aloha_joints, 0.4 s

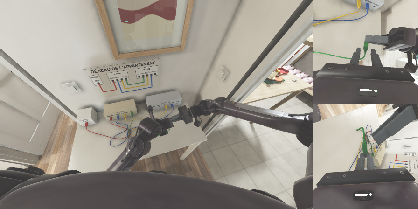R joints 75 49 -107 92 -26 38 -37, 453 -51 174, -15 85 -51, 11 52 84, 7. L joints -10 8 -40 128 11 -76 47, 404 -31 208, 50 -37 -78, 16 -85 51, 30. Torso joints 856. Base. Head 5 52. Camera 130 6 739, 61 5 -79, 9 -100 0
[-0.170, 0.145, -0.700, 2.228, 0.186, -1.325, 0.824, 0.27, 1.310, 0.853, -1.865, 1.612, -0.459, 0.667, -0.646, 0.06, 0.856, 0.000, 0.000, 0.000, 0.087, 0.907]

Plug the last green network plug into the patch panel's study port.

[-0.179, 0.088, -0.657, 2.134, 0.118, -1.248, 0.820, 0.27, 1.311, 0.854, -1.865, 1.613, -0.460, 0.667, -0.645, 0.00, 0.855, 0.000, 0.000, 0.000, 0.085, 0.907]
